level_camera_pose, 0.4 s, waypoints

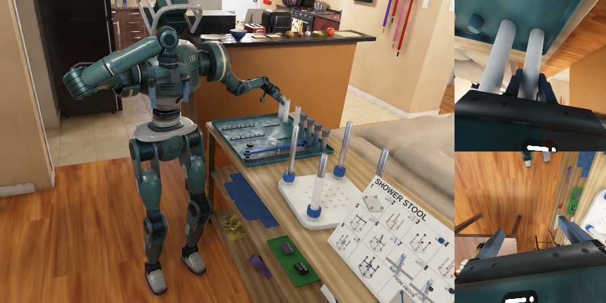R -176 430 1130, 0 100 0, 81 0 58, 110. L 378 798 2151, 66 71 25, -35 0 94, 33. Base. Camera 909, 2 48 88, 100 -4 0
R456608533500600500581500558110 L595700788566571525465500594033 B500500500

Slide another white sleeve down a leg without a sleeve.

L594696788566571525465499594000
